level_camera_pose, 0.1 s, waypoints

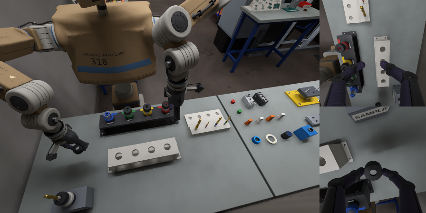R -334 593 213, 0 100 -1, -100 0 9, 35, tips 0 -25 145, 0 26 146. L 57 447 301, 0 100 0, 17 0 -99, 33, tips 0 25 146, 0 -25 147. Base. Camera 738, 2 81 59, 100 -2 0
R417648303500600499400500509035t500500500i500500500 L514612325500600500517500401033t500500500i500500500 B500500500

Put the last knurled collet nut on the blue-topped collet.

R423643313500600500408500460021t500528488i500459480 Lt500501500i500499500
